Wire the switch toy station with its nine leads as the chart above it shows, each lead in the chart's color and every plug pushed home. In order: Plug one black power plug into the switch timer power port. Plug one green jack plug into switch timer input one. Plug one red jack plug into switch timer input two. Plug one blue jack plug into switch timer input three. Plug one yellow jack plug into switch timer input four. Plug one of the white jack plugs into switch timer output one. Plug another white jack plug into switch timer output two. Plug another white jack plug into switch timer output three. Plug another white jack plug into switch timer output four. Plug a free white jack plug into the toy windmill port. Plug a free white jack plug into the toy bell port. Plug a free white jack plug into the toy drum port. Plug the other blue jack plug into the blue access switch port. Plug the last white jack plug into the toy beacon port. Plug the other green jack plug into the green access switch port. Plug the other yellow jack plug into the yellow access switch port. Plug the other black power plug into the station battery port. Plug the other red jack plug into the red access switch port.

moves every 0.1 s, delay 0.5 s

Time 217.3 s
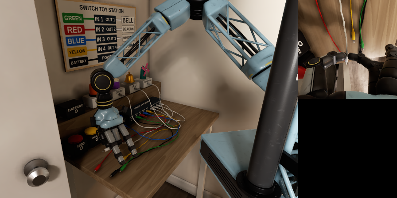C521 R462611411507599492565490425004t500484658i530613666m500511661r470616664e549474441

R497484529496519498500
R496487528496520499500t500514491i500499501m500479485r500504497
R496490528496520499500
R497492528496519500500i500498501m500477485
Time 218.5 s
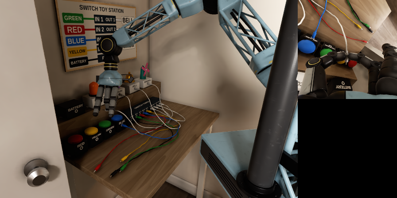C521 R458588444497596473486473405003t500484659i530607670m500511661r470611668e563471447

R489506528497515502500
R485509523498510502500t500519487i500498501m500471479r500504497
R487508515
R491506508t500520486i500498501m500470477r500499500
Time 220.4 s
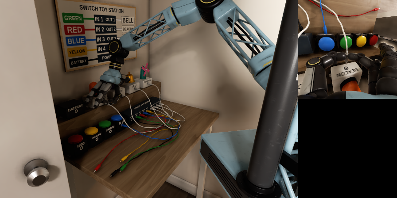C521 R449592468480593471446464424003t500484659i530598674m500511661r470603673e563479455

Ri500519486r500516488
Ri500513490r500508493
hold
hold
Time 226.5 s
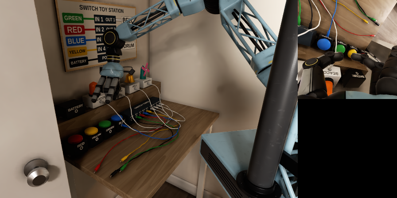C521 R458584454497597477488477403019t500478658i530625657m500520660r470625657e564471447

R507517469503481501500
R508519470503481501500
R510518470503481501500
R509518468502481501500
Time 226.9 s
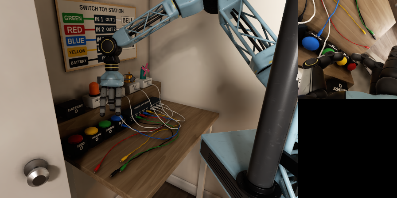C521 R462591442503598481515481403019t500478658i530625657m500520660r470625657e562470445

R509518468502482501500
R509519468502482502500
R510519467502481502500
R510520465502481502500
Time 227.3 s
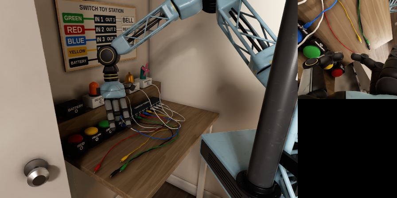C521 R464598431506599486538485409019t500478658i530625657m500520660r470625657e560470444

R510521464502481502500
R511522463502482502500
R511521465502484502500
R508516473501488502500
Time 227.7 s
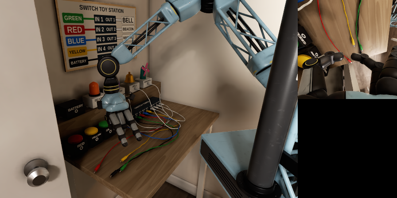C521 R468606418507599491561488422019t500478658i530625657m500520660r470625657e556470441

R505510482500492502500
R503504492500496501500
hold
hold
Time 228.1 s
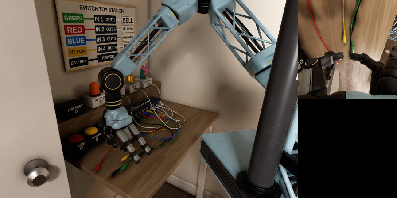C521 R473616402506600497582493443019t500478658i530625657m500520660r470625657e549471437

hold
hold
hold
R501502502500499500500
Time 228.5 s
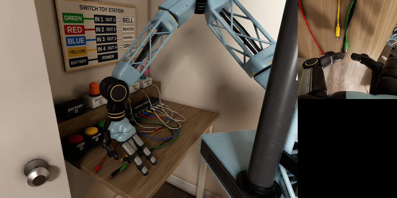C521 R474619395504600498587495452019t500478658i530625657m500520660r470625657e547471435

R502505504
R504510507500498500500
R505514509500497500500
R506517510500497500500
R505518509500498500500
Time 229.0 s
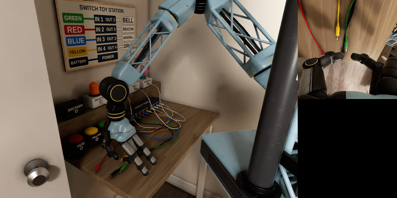C521 R474619395504600498587495452019t500478658i530625657m500520660r470625657e547471436

R503516506500498500500
R502513503
R501509501
R501505500
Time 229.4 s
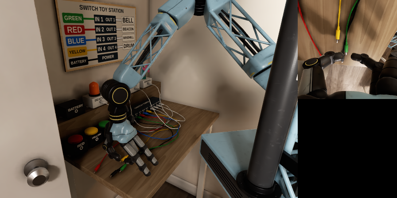C521 R476623398505600498589495454019t500478658i530625657m500520660r470625657e546473437

hold
R500500500
hold
hold
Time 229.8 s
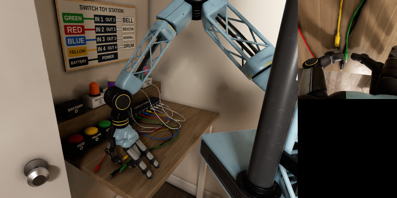C521 R477630401505600498590495457019t500478658i530625657m500520660r470625657e544477440

Rt500504500m500497500
Rt500505500m500495500
Rm500495500
Rt500504500m500495500
Rt500503500m500495500
Rt500503500m500495500
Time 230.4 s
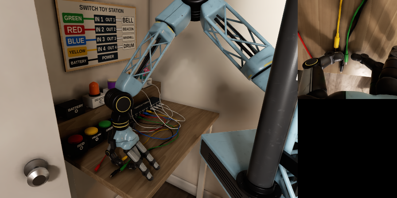C521 R477631400505600498590495457018t500478658i530625657m500519660r470625657e543477440

Rt500504500m500501500
Rt500505499
Rt500506499m500501499
Rt500506499
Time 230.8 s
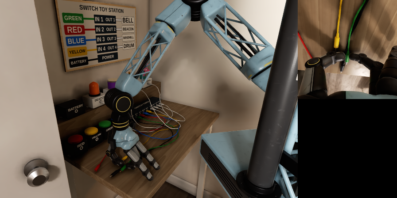C521 R477631400505600498590495457008t500483658i530625657m500514660r470625657e543477440

hold
Rt500506499m500499500
Rt500505496i500499501m500492496r500499501
Rt500514490i500496503m500477486r500494505
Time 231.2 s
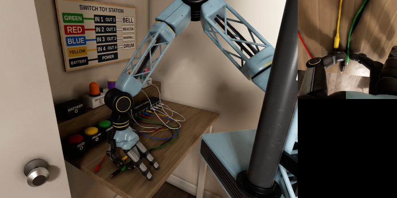C521 R477631400505600498590495457007t500485659i530625657m500515661r470625657e543477440

Rt500521482i500492506m500465474r500493506
Rt500524480i500493506m500463471r500492506
Ri500492506r500492506
Ri500492506r500492506
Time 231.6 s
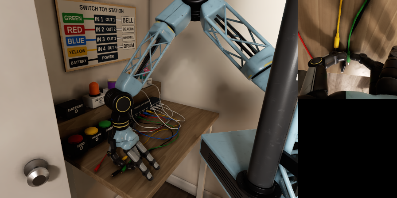C521 R477631400505600498590495457005t500488660i530625657m500517661r470625657e543477440

Ri500492506r500492505
Ri500492505r500492505
Ri500492505m500463471r500492505
Ri500493504r500492505
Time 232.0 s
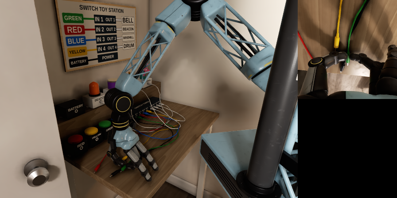C521 R477631400505600498590495457003t500489659i530617664m500515660r470616664e543477440

Ri500493504r500492505
Ri500493504r500492504
hold
hold
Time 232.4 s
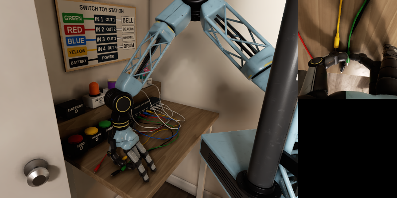C521 R477631400505600498590495457002t500489658i530608670m500515660r470607669e543477440

R500499500r500493504
R500495500500501501500
R500489500500502501500
R500481501500506500500
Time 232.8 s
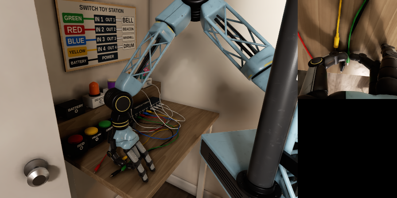C521 R477631400506600498590494457002t500489658i530603672m500515660r470603673e543478440

R500473502500513498500i500498501r500499500
R499471506499518497500
R498473511497520497500
R497477515497520497500
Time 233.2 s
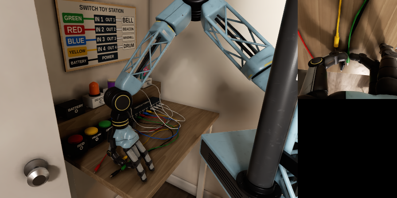C521 R477629400505600497589494455002t500489658i530600674m500515660r470596676e545477440

R498480517497520497500
R497482517497520497500
R498485519496520497500
R497488519496520498500
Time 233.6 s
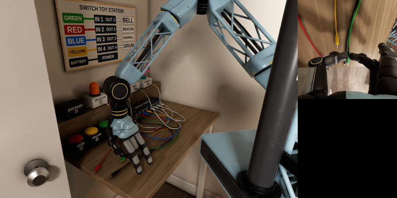C521 R477618402508600494577491437002t500489658i530598675m500515660r470595676e551471438

R497491519497520498500
R497494520497519498500
R497497520496519499500
R497500521496520499500
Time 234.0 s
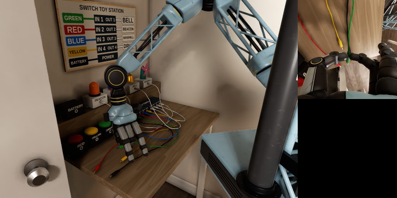C521 R476610409509599487555485418002t500489658i530598675m500515660r470595676e557469440

R496500520496520499500
R496502520496520500500
R496504520496519500500
R497505521496520500500
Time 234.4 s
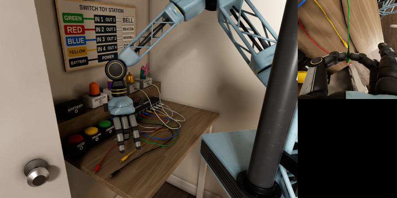C521 R475607416507598481533480408002t500489658i530598675m500515660r470595676e560468442

R497506520496520501500
R497506520496520501500
R497507521496519501500
R495508521497520501500
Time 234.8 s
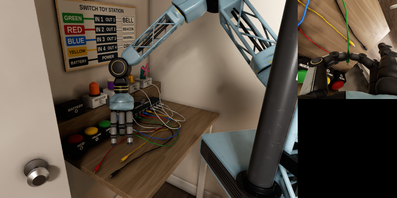C521 R473608425501596474502474404002t500489658i530598675m500515660r470595676e564470446

R495509521497520502500
R494511521497519502500
R492516524497519502500
R489520521497515502500
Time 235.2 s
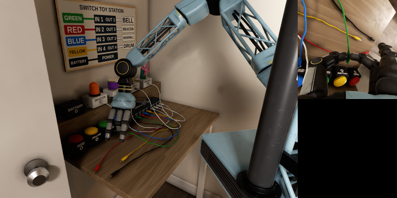C521 R471611434492595469475468408002t500489658i530598675m500515660r470595676e567473450

R488522515499508502500
R489519510500503501500
R492514506
R496508504
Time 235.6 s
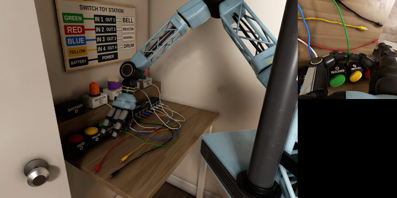C521 R468616443482593468452463420002t500489658i530598675m500515660r470595676e568476454

hold
hold
hold
hold
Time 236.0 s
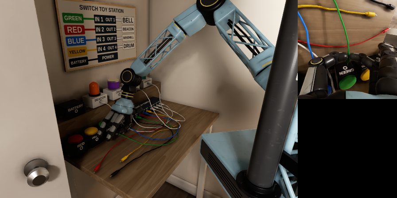C521 R464623447478592468446462425002t500489658i530598675m500515660r470595676e565481458

Ri500516490r500516492
Ri500522485r500523486
Ri500522485r500522485
Ri500516487r500517486
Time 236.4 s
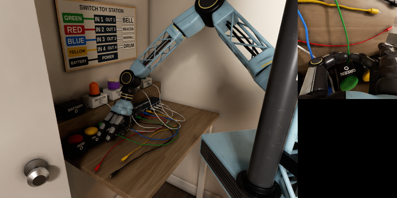C521 R463624448478592469446462425002t500489658i530598675m500515660r470595676e564483459

Rr500511490
hold
Ri500504496r500503498
hold
hold
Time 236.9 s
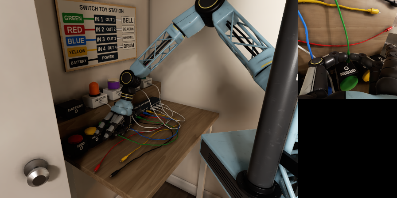C521 R463624448478592469446462425002t500489658i530621661m500515660r470617663e564483459

R499500501
R498499502
R496499504
R494499505
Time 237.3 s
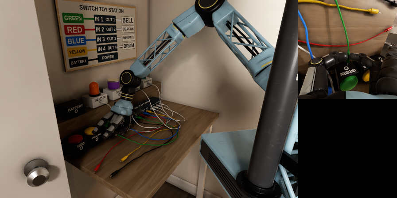C521 R463624448478592469446462425002t500489658i530622660m500515660r470626655e564483459

R493500506
R493500506
R495499505
R495499504
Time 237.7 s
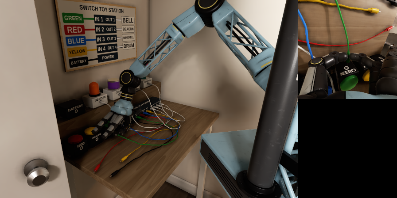C521 R463624448478592469446462425002t500489658i530623659m500515660r470626655e564483459

hold
R494499505
hold
hold
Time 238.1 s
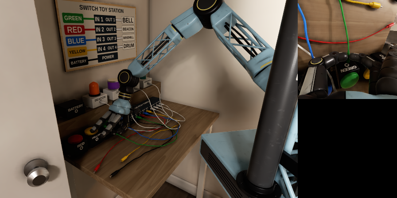C521 R460624450478592469446462425002t500489658i530623659m500515660r470626656e563485459

hold
hold
hold
R496499504
